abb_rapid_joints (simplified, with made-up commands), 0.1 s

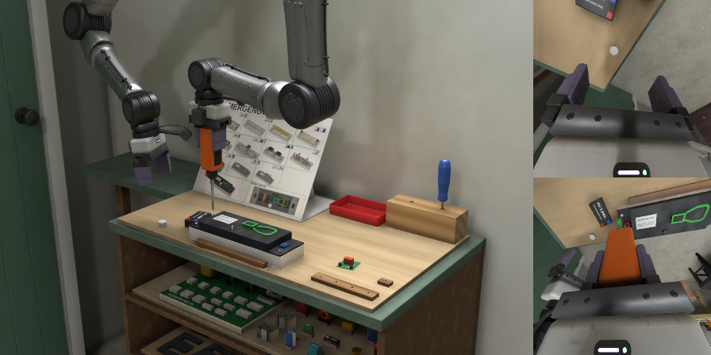R joints 8 3 -93 102 8 -98 84, 75 104 247, 0 0 -100, 17 -99 0, 42. L joints -15 50 -83 111 -17 -54 36, -27 212 161, 8 -12 -99, -85 -53 0, 94. Torso joints 738. Base. Camera -922 -1266 737, 62 72 -33, 76 -65 -1
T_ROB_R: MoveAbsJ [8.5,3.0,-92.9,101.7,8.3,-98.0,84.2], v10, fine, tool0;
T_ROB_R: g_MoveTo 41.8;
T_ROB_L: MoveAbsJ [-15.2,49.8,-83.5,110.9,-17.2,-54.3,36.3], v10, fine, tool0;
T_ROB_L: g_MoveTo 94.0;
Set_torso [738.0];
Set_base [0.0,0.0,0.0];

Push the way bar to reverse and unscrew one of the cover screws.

T_ROB_R: MoveAbsJ [8.3,2.9,-93.0,100.9,8.2,-97.3,84.1], v40, fine, tool0;
T_ROB_R: g_MoveTo 31.9;
Set_base [0.0,-0.1,0.0];
